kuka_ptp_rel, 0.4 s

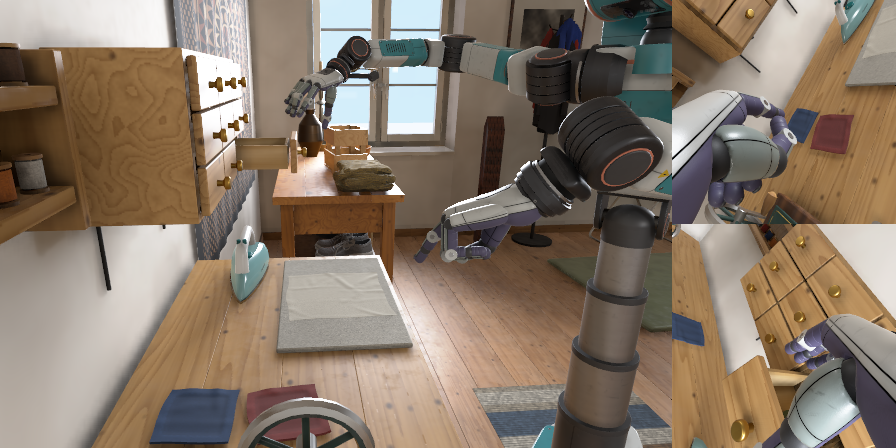R joints 70 122 -72 99 126 -36 -43, 330 -664 471, 31 -14 -94, 95 10 30, 93, tips 15 -10 122, 21 103 119, 4 105 123, -12 106 119, -29 101 99. L joints 67 3 -46 52 75 -70 -50, 651 -100 328, 9 -13 -99, -17 97 -14, 0, tips 33 -78 94, 29 -110 116, 5 -29 74, -8 -26 69, -19 -28 64. Torso joints 528. Camera 1149 123 570, -72 -62 -31, -65 76 0

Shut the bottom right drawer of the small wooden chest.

R: PTP_REL {A1 0.20, A2 9.70, A3 -12.16, A4 14.23, A5 -0.67, A6 24.18, A7 8.93}
L: PTP_REL {A1 0.05, A2 -0.07, A3 0.00, A4 -0.17, A5 0.00, A6 0.02, A7 -0.07}
